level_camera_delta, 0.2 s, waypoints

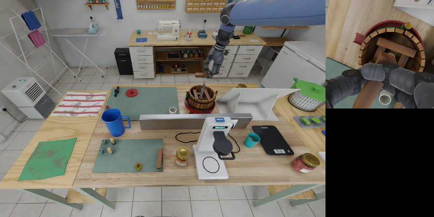R 305 508 803, -8 99 10, 33 12 -93, 2, tips 0 -25 177, 15 -14 156, -15 13 180. Base. Head 0 46. Camera 807, 0 72 69, 100 0 0

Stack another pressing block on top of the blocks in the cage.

R510570510502499499499t500512496i500500500m500482492 B500500500
